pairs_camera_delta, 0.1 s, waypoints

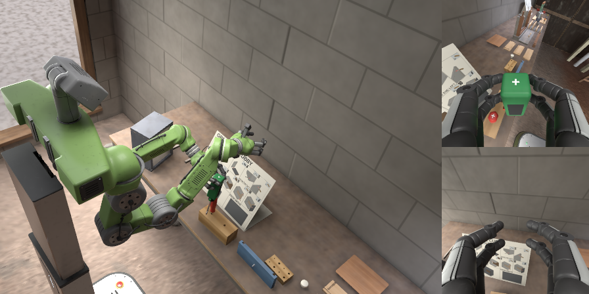R 135 -22 1547, 53 -13 83, 77 47 -42, 37, tips 18 -27 147, 18 26 147, -18 27 147, -18 -27 147. L -11 145 1618, 63 78 3, -46 40 -79, 35, tips 18 25 146, 18 -25 145, -18 -25 145, -18 26 146. Base. Camera 2340, 8 -73 -67

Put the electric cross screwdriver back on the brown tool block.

R: position x=+0 y=+0 z=+0 rotation rx=-0.1 ry=-0.5 rz=-0.2 grip=-1 thumb thumb_x=+0 thumb_y=+0 thumb_z=+0 index index_x=+0 index_y=+0 index_z=+0 middle middle_x=+0 middle_y=+1 middle_z=+1 ring ring_x=+0 ring_y=+0 ring_z=+0 | L: position x=+38 y=+31 z=+1 rotation rx=+2.3 ry=+18.6 rz=+4.8 grip=-15 thumb thumb_x=+1 thumb_y=-37 thumb_z=-19 index index_x=-1 index_y=+49 index_z=-29 middle middle_x=-1 middle_y=+50 middle_z=-32 ring ring_x=-1 ring_y=-50 ring_z=-30 | base forward=+0 left=+0 turn_left=+0.0
